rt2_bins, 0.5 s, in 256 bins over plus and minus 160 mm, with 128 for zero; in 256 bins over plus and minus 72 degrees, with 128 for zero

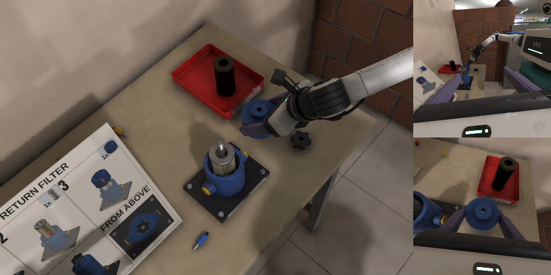R 590 -296 908, 63 -5 -77, -8 -100 0, 88. L 445 181 1128, -7 -98 -20, -99 5 11, 128. Camera 305 171 1695, 38 -38 -84, -81 -57 -12

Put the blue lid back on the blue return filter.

0 127 141 216 129 128 137 100 128 128 128 128 128 128 0
